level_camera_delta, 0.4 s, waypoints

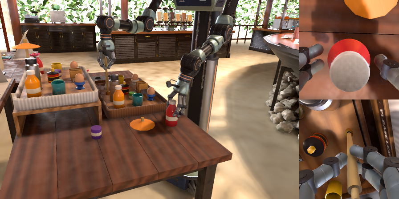R -232 294 1227, -1 100 0, -99 -1 -11, 1, tips 0 -10 145, 12 9 147, -12 7 147. L 119 426 943, -29 95 -11, -36 0 93, 70, tips 0 44 145, 12 -43 147, -12 -43 147. Base. Camera 1259, 1 37 93, 100 -3 0

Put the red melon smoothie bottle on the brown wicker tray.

R501501501499500500499t500503499i500496498m500498499 L501500501500500500489t500492500i500508500m500508500 B500500500
